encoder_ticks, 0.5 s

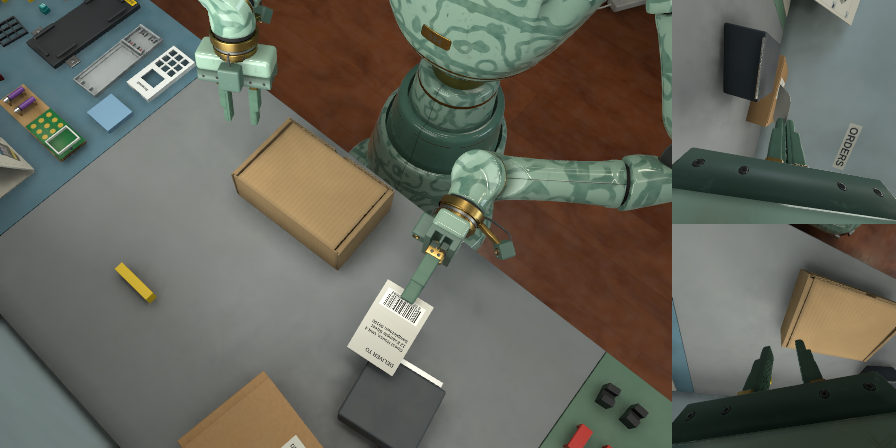R joints 73 43 -79 113 92 -95 67, 469 -150 161, 22 14 -97, -51 86 0, 32. L joints 25 44 -58 112 -21 -74 21, 529 238 143, 98 12 -19, 18 3 98, 0. Torso joints 356. Base. Camera 792 313 935, -32 -26 -91, -65 76 1
2878,2541,1144,3331,3094,970,2806,32,2335,2545,1389,3324,1806,1206,2292,0,356,0,0,2048

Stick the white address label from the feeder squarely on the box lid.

2877,2540,1144,3331,3092,971,2805,32,2284,2398,1326,3364,1744,1084,2247,0,357,0,0,2048
